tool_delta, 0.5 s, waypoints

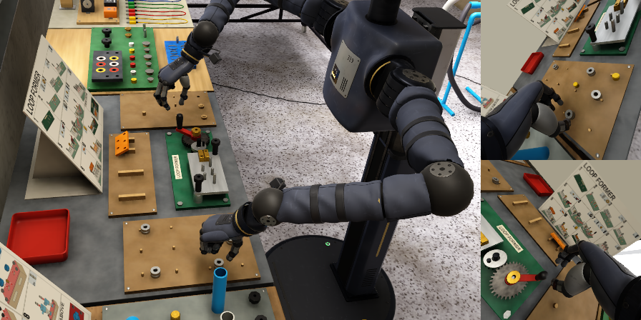R -136 777 1287, 0 100 1, -87 0 -49, 32, tips 15 23 124, 25 70 125, 7 71 125, -10 40 59, -22 40 54. L 19 842 770, 0 100 0, 92 0 -40, 19, tips 15 -23 124, 15 -71 126, 6 -44 74, -10 -41 66, -22 -39 60. Base. Camera 890, 5 60 80, 100 -8 0

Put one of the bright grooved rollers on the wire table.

R423552500500500516501t500500500i500502500m500501500r500501506l501499505 L500500504500500500499t500500500i500500500m500500500r500500500l500500500 B500500500
